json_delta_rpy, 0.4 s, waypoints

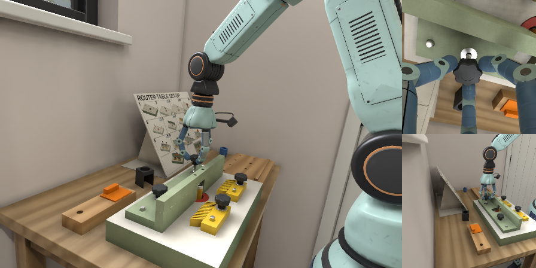R 370 -145 87, 1 1 -100, 30 95 1, 30, tips 0 -24 146, 19 11 146, -20 11 146. Base. Camera 167 481 312, 29 -93 -23, -94 -32 10

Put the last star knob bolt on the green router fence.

{"arm": {"position": {"x": 0.2, "y": -0.2, "z": -5.6}, "grip": 0.11, "thumb": {"thumb_x": 0.0, "thumb_y": 12.1, "thumb_z": -4.6}, "index": {"index_x": -14.2, "index_y": -8.2, "index_z": -7.2}, "middle": {"middle_x": 15.2, "middle_y": -8.9, "middle_z": -7.7}}, "base": {"forward": -0.1, "left": 0.0, "turn_left": 0.0}}
